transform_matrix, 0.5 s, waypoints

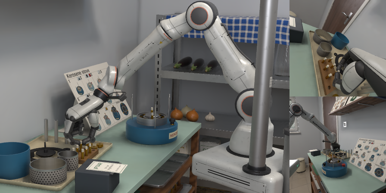R 563 378 44, 2 7 -100, 30 95 7, 0, tips 24 53 154, 26 78 157, 9 62 95, -14 58 85, -30 58 76. Base. Camera -789 1433 607, 68 -70 -21, -72 -70 2
matrix: -0.953 0.303 0.018 0.563 0.304 0.950 0.068 0.378 0.004 0.071 -0.997 0.044; gripper: 0.000; thumb: 0.024 0.053 0.154; index: 0.026 0.078 0.157; middle: 0.009 0.062 0.095; ring: -0.014 0.058 0.085; little: -0.030 0.058 0.076
base: 0.000 0.000 0.000

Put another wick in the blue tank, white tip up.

matrix: -0.977 0.210 -0.031 0.562 0.209 0.977 0.028 0.318 0.036 0.021 -0.999 0.088; thumb: 0.026 0.060 0.151; index: 0.027 0.072 0.153; middle: 0.009 0.063 0.090; ring: -0.015 0.059 0.080; little: -0.030 0.059 0.073
